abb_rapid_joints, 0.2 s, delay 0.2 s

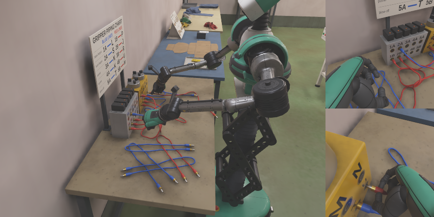R joints 37 26 -49 78 11 -83 140, 571 -205 33, 46 26 -85, 1 -96 -29, 2, tips 19 34 106, 19 57 108, 7 45 62, -10 44 55, -22 42 51. L joints 70 92 -91 111 107 -26 11, 433 322 180, -1 -50 -87, -100 3 -1, 13, tips 18 -27 106, 17 -67 108, 6 -43 74, -10 -40 66, -22 -39 59. Torso joints 390. Base. Camera 240 1204 818, 15 -84 -53, -98 -18 0
T_ROB_R: MoveAbsJ [36.8,25.9,-49.3,78.5,11.4,-83.4,140.3], vmax, fine, tool0;
T_ROB_R: g_MoveTo 1.8;
T_ROB_R: Set_thumb [18.7,34.4,105.7];
T_ROB_R: Set_index [19.2,57.0,108.0];
T_ROB_R: Set_middle [6.6,45.3,62.5];
T_ROB_R: Set_ring [-10.0,43.9,55.0];
T_ROB_R: Set_little [-22.4,41.6,50.7];
T_ROB_L: MoveAbsJ [70.3,91.8,-90.7,110.9,106.7,-26.5,11.3], vmax, fine, tool0;
T_ROB_L: g_MoveTo 13.1;
T_ROB_L: Set_thumb [17.6,-27.0,106.0];
T_ROB_L: Set_index [17.2,-66.9,108.0];
T_ROB_L: Set_middle [6.3,-43.4,74.2];
T_ROB_L: Set_ring [-9.9,-40.2,65.8];
T_ROB_L: Set_little [-21.7,-39.3,59.2];
Set_torso [390.1];
Set_base [0.0,0.0,0.0];

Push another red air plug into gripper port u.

T_ROB_R: MoveAbsJ [39.0,22.7,-51.0,74.8,7.1,-86.8,143.1], vmax, fine, tool0;
T_ROB_R: g_MoveTo 0.0;
T_ROB_R: Set_thumb [20.1,46.9,99.2];
T_ROB_R: Set_index [21.3,43.0,99.4];
T_ROB_R: Set_ring [-10.3,43.4,55.7];
T_ROB_R: Set_little [-22.1,41.5,50.9];
T_ROB_L: MoveAbsJ [70.3,91.7,-90.7,110.8,106.6,-26.5,11.4], vmax, fine, tool0;
T_ROB_L: g_MoveTo 13.5;
T_ROB_L: Set_thumb [17.6,-26.8,106.3];
T_ROB_L: Set_index [17.1,-67.1,108.1];
T_ROB_L: Set_middle [6.2,-43.4,74.1];
T_ROB_L: Set_ring [-9.9,-40.2,65.6];
T_ROB_L: Set_little [-21.5,-39.3,59.3];
